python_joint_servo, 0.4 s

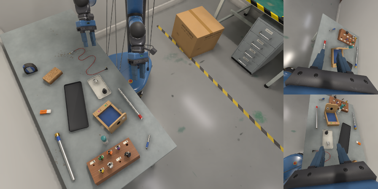R joints -49 7 114 6 -79 134, 405 195 242, 37 57 -73, 90 -4 42, 40. L joints 50 -7 131 0 -83 -140, 351 539 239, 42 50 -75, 90 -12 43, 40. Torso joints 760. Base. Camera 705 900 977, -35 -33 -88, -73 69 3
right.servo_j([-0.861, 0.130, 1.996, 0.097, -1.385, 2.345])
right.gripper.move(0.040)
left.servo_j([0.872, -0.125, 2.290, -0.001, -1.447, -2.436])
left.gripper.move(0.040)
torso.move(0.760)
base.move(0.000, 0.000, 0.000)

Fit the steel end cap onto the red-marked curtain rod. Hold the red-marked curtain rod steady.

right.servo_j([-0.860, 0.136, 2.004, 0.097, -1.398, 2.346])
left.servo_j([0.872, -0.116, 2.301, -0.001, -1.465, -2.436])
torso.move(0.718)
